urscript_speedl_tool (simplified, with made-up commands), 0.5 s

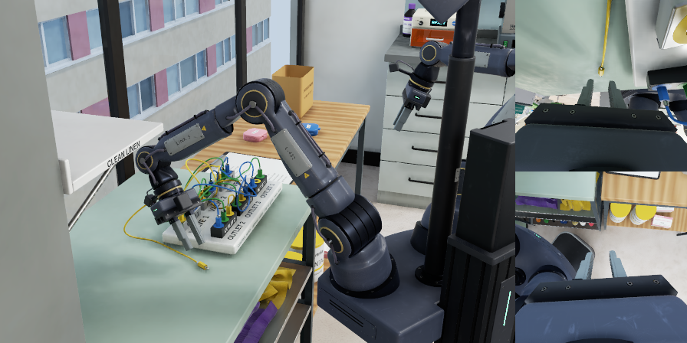R 403 576 1654, -37 93 6, 17 0 99, 30. L -157 729 1249, 44 79 -44, 70 0 71, 28. Base. Camera 788, 0 40 92, 100 1 0

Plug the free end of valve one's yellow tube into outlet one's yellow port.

right: speedl(in_tool([0.000, 0.000, 0.000, 0.00, 0.00, 0.00]), a=5)
right: rq_move(185)
left: speedl(in_tool([-0.011, -0.001, 0.032, 0.00, 0.00, 0.00]), a=5)
left: rq_move(191)
set_base([0.000, 0.000, 0.000])
